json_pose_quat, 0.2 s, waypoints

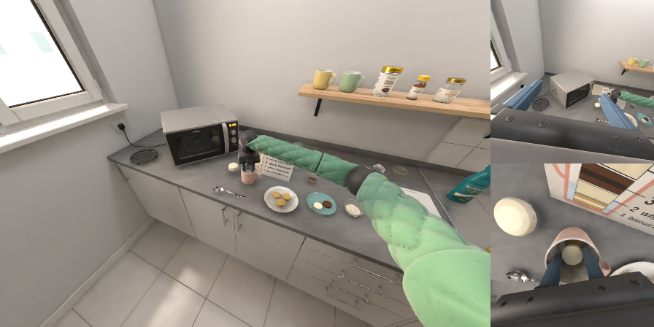R 858 -33 975, 0 0 -100, 11 -99 0, 39. L 515 562 1587, 93 -30 -20, -32 -94 -12, 110. Base. Head -1 38. Camera 149 3 1592, 78 -2 -62, -2 -100 0
{"right": {"position": [0.858, -0.033, 0.975], "rotation": [0.002, -0.998, -0.056, 0.000], "gripper": 0.039}, "left": {"position": [0.515, 0.562, 1.587], "rotation": [0.058, 0.758, -0.165, 0.628], "gripper": 0.110}, "base": [0.000, 0.000, 0.000], "head": [-0.023, 0.662]}

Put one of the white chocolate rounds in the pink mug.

{"right": {"position": [0.858, -0.033, 0.952], "rotation": [0.002, -0.998, -0.055, -0.001], "gripper": 0.037}, "left": {"rotation": [0.058, 0.758, -0.166, 0.628]}, "head": [-0.020, 0.661]}
